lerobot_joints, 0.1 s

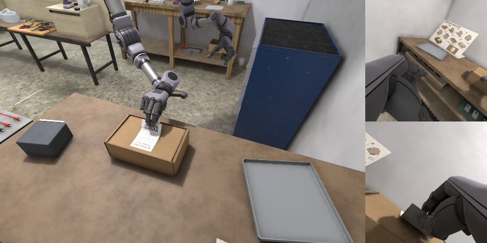R joints 18 -5 48 -109 -58 115, 613 -314 110, 47 -63 -62, 41 -47 78, 0, tips 16 45 121, 21 56 124, 5 55 123, -12 43 56, -28 41 51. L joints -14 10 121 48 -55 26, 431 155 153, 10 -81 -57, -99 -13 0, 71, tips 15 12 123, 26 -103 125, 5 -44 74, -11 -40 66, -27 -38 60. Torso joints 591. Base. Camera 1051 -495 561, -59 42 -69, 57 82 1
{"right_j1.pos": 17.9, "right_j2.pos": -5.5, "right_j3.pos": 48.2, "right_j4.pos": -109.3, "right_j5.pos": -58.2, "right_j6.pos": 114.9, "right_grip.pos": 0, "right_thumb_x.pos": 15.9, "right_thumb_y.pos": 44.7, "right_thumb_z.pos": 121.2, "right_index_x.pos": 21.3, "right_index_y.pos": 56.3, "right_index_z.pos": 124.3, "right_middle_x.pos": 5.0, "right_middle_y.pos": 55.5, "right_middle_z.pos": 123.4, "right_ring_x.pos": -11.7, "right_ring_y.pos": 42.5, "right_ring_z.pos": 56.1, "right_little_x.pos": -27.8, "right_little_y.pos": 40.5, "right_little_z.pos": 51.2, "left_j1.pos": -14.1, "left_j2.pos": 10.2, "left_j3.pos": 121.5, "left_j4.pos": 48.3, "left_j5.pos": -55.4, "left_j6.pos": 25.9, "left_grip.pos": 74, "left_thumb_x.pos": 14.7, "left_thumb_y.pos": 12.2, "left_thumb_z.pos": 122.6, "left_index_x.pos": 25.7, "left_index_y.pos": -103.2, "left_index_z.pos": 125.2, "left_middle_x.pos": 5.0, "left_middle_y.pos": -43.8, "left_middle_z.pos": 74.0, "left_ring_x.pos": -11.3, "left_ring_y.pos": -40.3, "left_ring_z.pos": 65.9, "left_little_x.pos": -27.1, "left_little_y.pos": -37.6, "left_little_z.pos": 59.5, "t1.pos": 591.3, "forward.pos": 0.0, "left.pos": 0.0, "turn_left.pos": 0.0}

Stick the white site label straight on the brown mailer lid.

{"right_j1.pos": 18.3, "right_j2.pos": -6.3, "right_j3.pos": 52.7, "right_j4.pos": -98.2, "right_j5.pos": -56.4, "right_j6.pos": 106.4, "right_grip.pos": 0, "right_thumb_x.pos": 15.7, "right_thumb_y.pos": 45.0, "right_thumb_z.pos": 120.7, "right_index_x.pos": 21.2, "right_index_y.pos": 55.6, "right_index_z.pos": 123.5, "right_middle_x.pos": 5.0, "right_middle_y.pos": 54.3, "right_middle_z.pos": 122.9, "right_ring_x.pos": -11.6, "right_ring_y.pos": 42.6, "right_ring_z.pos": 56.1, "right_little_x.pos": -27.6, "right_little_y.pos": 40.6, "right_little_z.pos": 51.2, "left_j1.pos": -14.1, "left_j2.pos": 10.2, "left_j3.pos": 121.5, "left_j4.pos": 48.3, "left_j5.pos": -55.4, "left_j6.pos": 25.9, "left_grip.pos": 74, "left_thumb_x.pos": 14.8, "left_thumb_y.pos": 12.3, "left_thumb_z.pos": 122.6, "left_index_x.pos": 26.0, "left_index_y.pos": -105.1, "left_index_z.pos": 124.1, "left_middle_x.pos": 5.0, "left_middle_y.pos": -43.8, "left_middle_z.pos": 74.1, "left_ring_x.pos": -11.4, "left_ring_y.pos": -40.3, "left_ring_z.pos": 66.0, "left_little_x.pos": -27.1, "left_little_y.pos": -37.6, "left_little_z.pos": 59.6, "t1.pos": 591.3, "forward.pos": -0.1, "left.pos": -0.1, "turn_left.pos": 0.0}
